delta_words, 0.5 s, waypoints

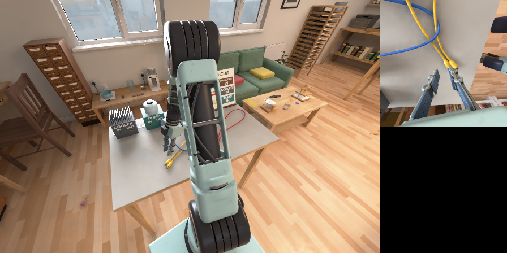R -120 617 464, -20 97 -16, 65 0 -76, 29. Base. Camera 703, 0 69 73, 100 0 0

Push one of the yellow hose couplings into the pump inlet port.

R right 5 down 33 near 14 ccw 14
